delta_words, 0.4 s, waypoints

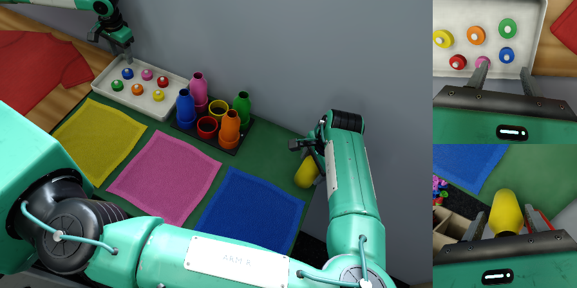R 293 750 378, -1 100 1, -29 -2 96, 73. L -295 735 785, 0 100 0, -83 0 56, 60. Base. Camera 841, 3 86 51, 100 -4 0

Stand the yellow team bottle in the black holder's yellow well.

R away 1 tipaway 0 close 6 L right 0 tipaway 0 B500500500
